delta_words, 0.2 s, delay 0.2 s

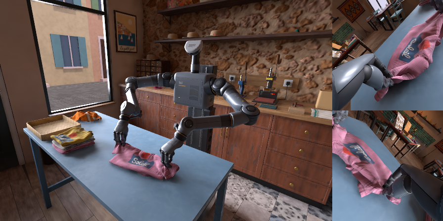R -250 501 930, 0 100 -2, -27 -2 -96, 0, tips 16 39 125, 24 52 126, 6 51 126, -13 48 121. L 16 501 733, -1 100 0, 83 1 56, 0, tips 16 -35 125, 24 -51 125, 6 -51 125, -13 -48 121. Base. Camera 562, 1 30 95, 100 -2 0

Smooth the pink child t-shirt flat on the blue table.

R right 3 up 74 away 9 tipnear 1 cw 8t506539480i498477490m500486493r500500500 L right 5 up 73 ccw 2t505461481i498523489m500512493r500500500 B500500500
